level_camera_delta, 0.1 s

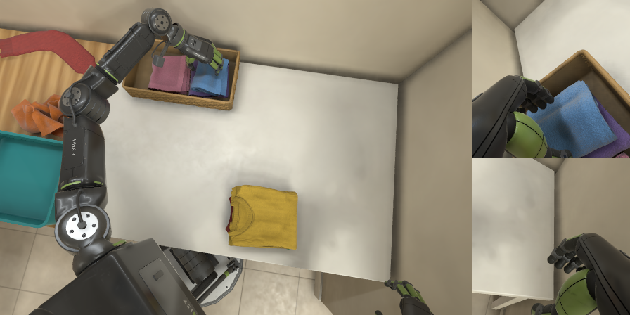R 374 709 -229, -7 100 3, 47 1 88, 60, tips 15 9 124, 21 84 125, 4 85 125, -12 85 122, -28 87 110. L -109 812 460, 4 100 -1, -99 4 16, 70, tips 15 -5 124, 21 -89 125, 4 -89 126, -12 -90 121, -28 -91 108. Base. Camera 897, 0 98 19, 100 0 0

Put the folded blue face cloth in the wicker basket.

R500500500500500500499t500500500i500500500m500500500r500499499l500500500 L498500501500500499490t500493500i500508500m500507500r500508500l500508501 B500500500
